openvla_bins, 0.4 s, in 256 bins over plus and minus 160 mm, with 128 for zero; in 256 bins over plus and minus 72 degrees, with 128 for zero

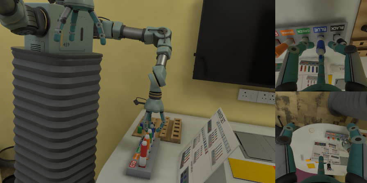R -192 -171 775, -9 97 22, 52 -14 84, 142, tips 0 -82 147, 71 41 147, -71 41 147. L 67 175 1153, -9 97 22, -23 -23 95, 43, tips 0 30 147, 24 -16 147, -25 -13 147. Base. Camera 534, 9 -97 -21

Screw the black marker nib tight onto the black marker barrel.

128 128 128 128 128 128 255 128 128 128 128 128 128 128 128 128 129 120 126 128 128 128 83 128 128 128 128 128 128 128 128 128 128 128 128
